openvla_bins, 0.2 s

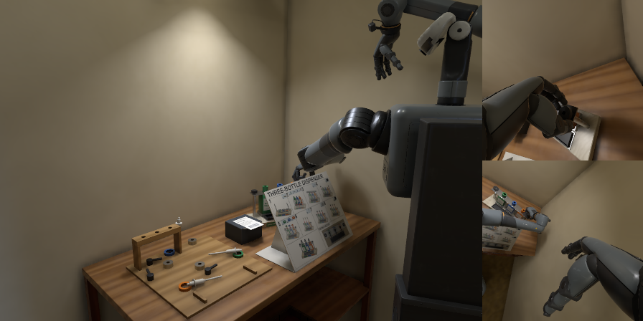R 539 -322 1209, 36 93 3, -11 1 99, 96, tips 17 -13 122, 29 106 123, 6 107 125, -18 107 121. L 313 109 1667, -1 97 23, 95 8 -31, 32, tips 17 -22 124, 26 -71 124, 6 -71 124, -13 -40 66. Base. Camera 653, -1 -97 -23

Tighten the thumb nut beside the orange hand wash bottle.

128 128 128 128 128 128 255 128 128 128 128 128 128 128 128 128 128 128 128 128 128 128 128 128 128 63 128 125 128 128 131 128 128 131 128 128 128 128 128 128 128
